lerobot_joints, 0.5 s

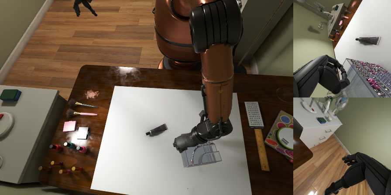R joints -45 64 -22 91 -70 17 98, 545 98 304, 0 0 -100, 100 0 0, 81, tips 13 -10 103, 18 89 104, 3 90 105, -11 90 102. L joints 95 57 -13 83 -85 -48 10, 8 685 123, -7 25 -97, -96 -27 0, 0, tips 15 -29 90, 17 -43 91, 5 -38 53, -8 -36 47. Torso joints 291. Camera 81 797 817, 14 -43 -89, -99 -14 -9
{"right_j1.pos": -45.1, "right_j2.pos": 64.0, "right_j3.pos": -22.3, "right_j4.pos": 91.3, "right_j5.pos": -70.3, "right_j6.pos": 17.2, "right_j7.pos": 98.3, "right_grip.pos": 100, "right_thumb_x.pos": 12.5, "right_thumb_y.pos": -10.3, "right_thumb_z.pos": 103.3, "right_index_x.pos": 17.8, "right_index_y.pos": 89.0, "right_index_z.pos": 104.3, "right_middle_x.pos": 3.3, "right_middle_y.pos": 89.6, "right_middle_z.pos": 105.3, "right_ring_x.pos": -10.6, "right_ring_y.pos": 89.9, "right_ring_z.pos": 102.2, "left_j1.pos": 94.6, "left_j2.pos": 57.3, "left_j3.pos": -13.1, "left_j4.pos": 82.7, "left_j5.pos": -85.2, "left_j6.pos": -47.9, "left_j7.pos": 10.1, "left_grip.pos": 0, "left_thumb_x.pos": 14.5, "left_thumb_y.pos": -28.7, "left_thumb_z.pos": 90.2, "left_index_x.pos": 16.7, "left_index_y.pos": -42.5, "left_index_z.pos": 91.3, "left_middle_x.pos": 5.3, "left_middle_y.pos": -38.1, "left_middle_z.pos": 53.3, "left_ring_x.pos": -8.3, "left_ring_y.pos": -35.6, "left_ring_z.pos": 46.8, "t1.pos": 290.9}

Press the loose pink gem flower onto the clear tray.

{"right_j1.pos": -45.0, "right_j2.pos": 64.0, "right_j3.pos": -22.3, "right_j4.pos": 91.2, "right_j5.pos": -70.3, "right_j6.pos": 17.2, "right_j7.pos": 98.3, "right_grip.pos": 100, "right_thumb_x.pos": 12.5, "right_thumb_y.pos": -10.3, "right_thumb_z.pos": 103.3, "right_index_x.pos": 17.8, "right_index_y.pos": 89.0, "right_index_z.pos": 104.3, "right_middle_x.pos": 3.3, "right_middle_y.pos": 89.6, "right_middle_z.pos": 105.3, "right_ring_x.pos": -10.6, "right_ring_y.pos": 89.9, "right_ring_z.pos": 102.2, "left_j1.pos": 94.1, "left_j2.pos": 57.1, "left_j3.pos": -12.5, "left_j4.pos": 83.1, "left_j5.pos": -84.6, "left_j6.pos": -46.8, "left_j7.pos": 10.0, "left_grip.pos": 0, "left_thumb_x.pos": 15.9, "left_thumb_y.pos": -36.2, "left_thumb_z.pos": 86.8, "left_index_x.pos": 17.1, "left_index_y.pos": -36.4, "left_index_z.pos": 87.2, "left_middle_x.pos": 5.2, "left_middle_y.pos": -38.1, "left_middle_z.pos": 53.2, "left_ring_x.pos": -8.3, "left_ring_y.pos": -35.6, "left_ring_z.pos": 46.7, "t1.pos": 291.1}
